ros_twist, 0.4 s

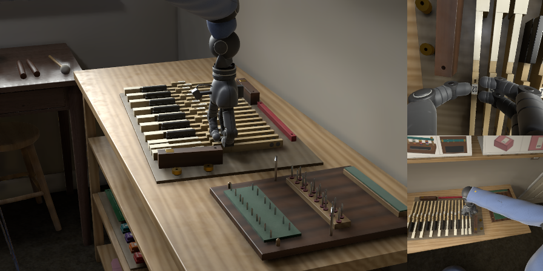R 761 -348 37, 0 0 -100, 10 100 0, 13, tips 0 -19 158, 15 17 160, -15 17 160. Base. Camera 173 -1884 714, 30 88 -37, 94 -33 -1

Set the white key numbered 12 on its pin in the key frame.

twist: {linear: {x: -0.001, y: 0.000, z: -0.001}, angular: {x: -0.01, y: -0.02, z: 0.00}}
gripper: {position: 0.000}
thumb: {thumb_x: 0.000, thumb_y: 0.013, thumb_z: 0.000}
index: {index_x: 0.000, index_y: -0.016, index_z: -0.001}
middle: {middle_x: 0.000, middle_y: -0.016, middle_z: -0.001}
cmd_vel: {linear: {x: 0.000, y: 0.000}, angular: {z: 0.000}}
